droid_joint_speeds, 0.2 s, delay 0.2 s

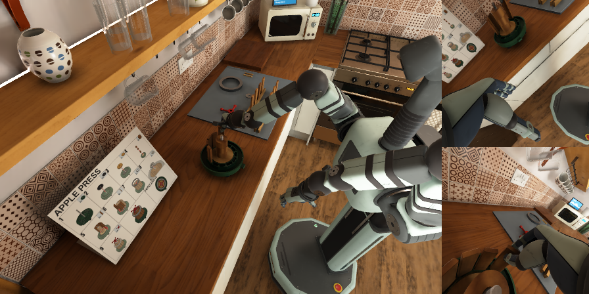R joints 140 -13 -7 103 32 -22 87, 544 -343 160, 32 -9 -94, -5 -100 8, 1, tips 13 28 105, 14 46 106, 5 38 53, -9 36 47. L joints 168 3 29 139 1 -17 0, 304 55 161, -40 5 -92, -80 47 37, 81, tips 13 10 103, 18 -89 104, 3 -89 105, -11 -90 102. Torso joints 784. Base. Camera 609 457 941, -5 -66 -75, -100 9 -1

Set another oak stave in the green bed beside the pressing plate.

[-0.06, 0.06, 0.06, -0.01, 0.09, 0.06, 0.00, 1.00, 0.000, 0.000, 0.000, 0.000, 0.000, 0.000, 0.000, 0.000, 0.000, 0.000, 0.000, 0.000, -0.01, 0.00, 0.00, 0.00, 0.00, 0.01, -0.01, 0.00, 0.000, 0.000, 0.000, 0.000, 0.000, 0.000, 0.000, 0.000, 0.000, 0.000, 0.000, 0.000, 0.003, 0.000, 0.000, 0.00]
